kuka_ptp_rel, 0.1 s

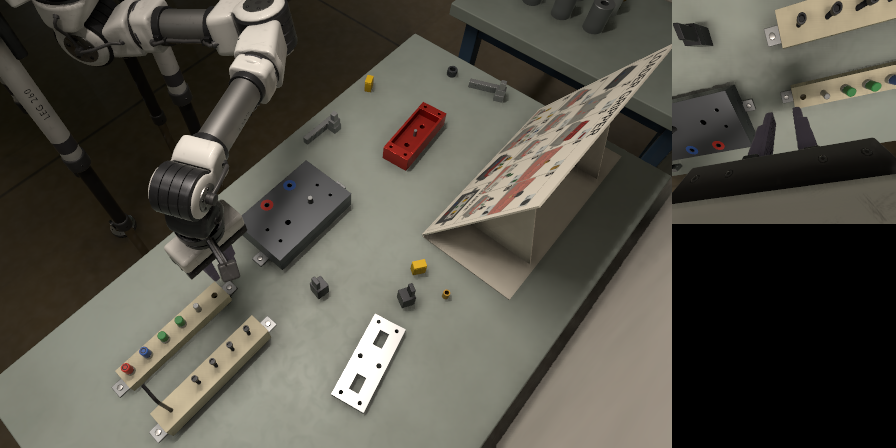R joints -37 100 84 98 79 95 115, 742 -113 87, -1 1 -100, 6 -100 -1, 25. Torso joints 575. Base. Camera 1132 -212 823, -37 34 -87, 70 72 -2

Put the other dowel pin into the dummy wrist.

PTP_REL {A1 2.06, A2 0.16, A3 0.22, A4 -1.17, A5 -0.05, A6 -0.01, A7 -0.88}
